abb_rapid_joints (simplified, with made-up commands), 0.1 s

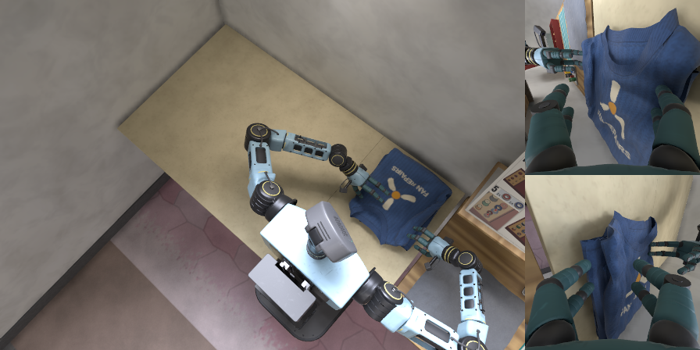R joints 40 82 -64 112 126 -55 -84, 381 -215 88, 0 74 -67, 0 67 74, 55, tips 18 -36 131, 19 35 131, -19 36 131, -19 -35 131. L joints 57 54 -81 116 102 -36 -46, 402 10 103, 4 -82 -57, -3 57 -82, 112, tips 18 66 131, 19 -66 131, -19 -66 131, -19 66 131. Torso joints 671. Base. Camera -130 -108 1700, 18 29 -94, 69 -72 -9
T_ROB_R: MoveAbsJ [40.3,82.1,-63.5,112.5,126.3,-54.5,-83.6], v10, fine, tool0;
T_ROB_R: g_MoveTo 55.3;
T_ROB_R: Set_thumb [18.3,-36.2,131.4];
T_ROB_R: Set_index [18.6,35.3,131.0];
T_ROB_R: Set_middle [-18.6,35.6,131.1];
T_ROB_R: Set_ring [-18.6,-35.3,130.9];
T_ROB_L: MoveAbsJ [57.3,54.2,-81.2,115.7,101.8,-35.6,-46.2], v10, fine, tool0;
T_ROB_L: g_MoveTo 111.7;
T_ROB_L: Set_thumb [18.0,65.9,131.4];
T_ROB_L: Set_index [18.6,-66.2,131.0];
T_ROB_L: Set_middle [-18.6,-66.1,131.2];
T_ROB_L: Set_ring [-18.6,66.2,130.9];
Set_torso [670.9];
Set_base [0.0,0.0,0.0];

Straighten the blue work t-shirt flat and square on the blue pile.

T_ROB_R: MoveAbsJ [40.4,84.2,-62.6,112.8,129.7,-56.2,-85.9], v100, fine, tool0;
T_ROB_R: g_MoveTo 64.9;
T_ROB_R: Set_thumb [18.3,-41.2,131.4];
T_ROB_R: Set_index [18.6,41.4,131.0];
T_ROB_R: Set_middle [-18.6,41.1,131.1];
T_ROB_R: Set_ring [-18.6,-41.4,130.9];
T_ROB_L: MoveAbsJ [57.2,54.2,-81.2,115.7,101.9,-35.5,-46.4], v10, fine, tool0;
T_ROB_L: Set_thumb [17.8,65.7,131.6];
T_ROB_L: Set_index [18.6,-65.6,131.2];
T_ROB_L: Set_middle [-18.6,-65.6,131.3];
T_ROB_L: Set_ring [-18.6,65.9,130.8];
Set_base [-0.1,0.0,0.0];
